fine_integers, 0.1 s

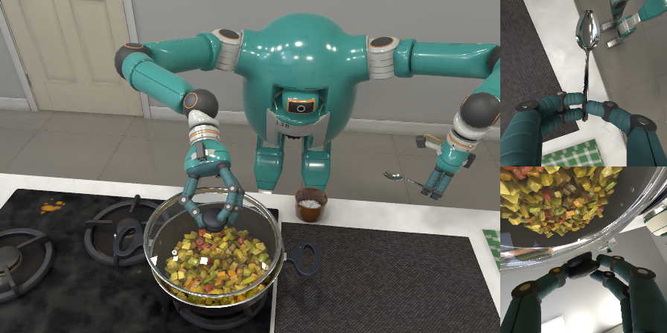R 748 -153 205, 85 24 -47, -12 95 27, 28, tips 0 -23 144, 12 27 146, -12 16 146. L 493 317 89, -6 -14 -99, -91 41 0, 2, tips 0 12 130, 12 -7 131, -12 -8 131. Camera 1271 -35 756, -77 -8 -63, -11 99 1
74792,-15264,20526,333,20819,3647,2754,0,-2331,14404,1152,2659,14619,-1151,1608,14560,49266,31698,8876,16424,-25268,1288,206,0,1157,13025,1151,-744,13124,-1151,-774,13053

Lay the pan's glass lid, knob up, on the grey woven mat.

74692,-15277,22027,319,20814,3631,1254,0,631,12939,1151,-5,13625,-1152,-777,13399,49219,31716,8856,16422,-25264,1292,0,0,661,12721,1151,-358,12936,-1151,-382,12855
